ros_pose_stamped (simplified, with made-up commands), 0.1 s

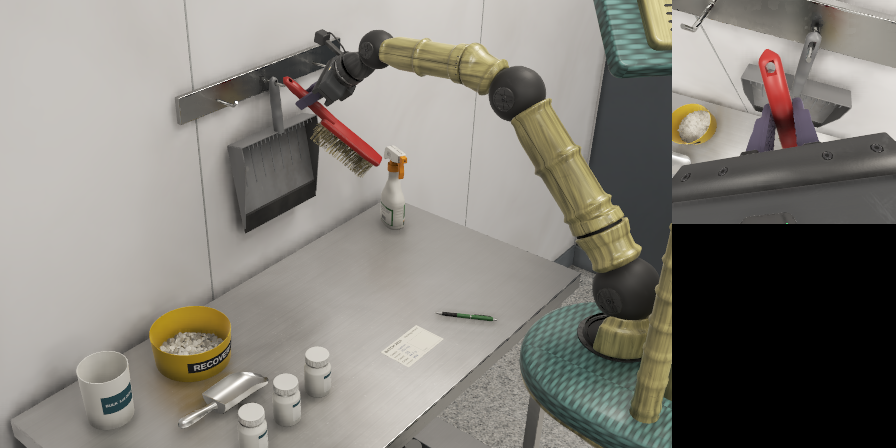R 812 11 477, 77 15 -63, 38 -89 25, 22. Camera -372 1250 1181, 57 -64 -51, -75 -66 -1
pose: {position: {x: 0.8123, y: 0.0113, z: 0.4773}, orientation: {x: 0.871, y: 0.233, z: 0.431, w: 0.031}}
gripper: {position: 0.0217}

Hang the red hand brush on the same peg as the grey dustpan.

pose: {position: {x: 0.8254, y: 0.0028, z: 0.4806}, orientation: {x: 0.876, y: 0.198, z: 0.437, w: 0.056}}
gripper: {position: 0.0000}
